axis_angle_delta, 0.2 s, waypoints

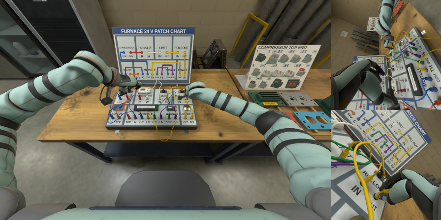R 604 -139 73, 15 -3 -99, 99 0 15, 4, tips 11 32 104, 20 45 105, 6 50 105. L 465 150 247, 29 19 -94, -55 84 0, 25, tips 13 -14 90, 13 -65 91, 5 -36 62. Base. Head 0 49. Camera 109 1 588, 60 0 -80, 0 -100 0

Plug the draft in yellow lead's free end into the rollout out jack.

right position: 0.0 -0.1 -1.3; rotation: -0.04 1.00 -0.08 0.3; gripper: 0.0; thumb: 0.1 1.4 -0.5; index: -0.1 -0.5 -0.2; middle: -0.1 -0.9 -0.4
left position: 0.1 0.0 -0.1; rotation: 0.25 0.97 0.00 0.1; gripper: 2.4; thumb: 0.0 0.0 0.0; index: 0.0 0.0 0.0; middle: 0.0 0.0 -0.1
base: 0.0 0.0 0.0
head: 0.1 -0.1
